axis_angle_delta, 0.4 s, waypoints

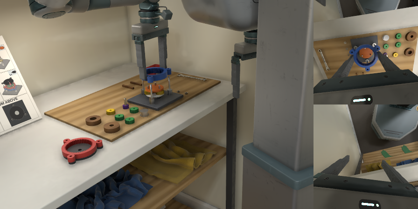R 415 -317 31, 0 0 -100, 0 100 0, 128. L 576 -27 114, 0 1 -100, -38 92 1, 92. Base. Camera -481 466 486, 83 -39 -39, -45 -89 -7

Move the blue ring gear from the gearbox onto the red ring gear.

right position: 0.0 0.1 0.0; rotation: -0.67 -0.74 0.05 0.1
left position: -7.0 12.2 0.0; gripper: 8.7
base: 0.0 0.0 0.0
